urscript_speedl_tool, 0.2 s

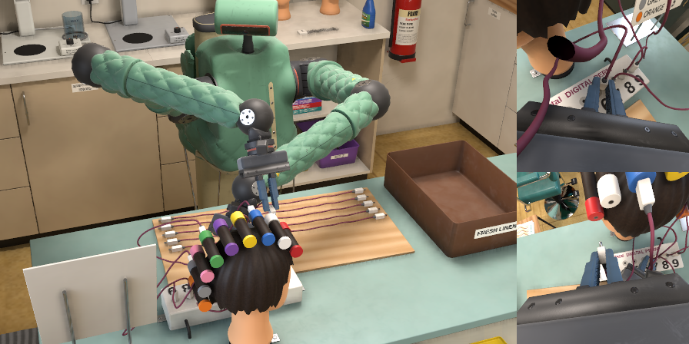R 32 919 1362, 18 82 -54, -95 0 -32, 12. L -90 1087 1346, -34 64 -68, -89 0 45, 12. Base. Camera 1210, 0 52 85, 100 0 0

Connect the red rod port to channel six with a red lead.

speedl(in_tool([0.017, 0.002, 0.011, 0.00, 0.00, 0.00]), a=5) # right
rq_move(255) # right
speedl(in_tool([-0.013, 0.000, 0.011, 0.00, 0.00, 0.00]), a=5) # left
rq_move(255) # left
set_base([0.000, 0.000, 0.00])
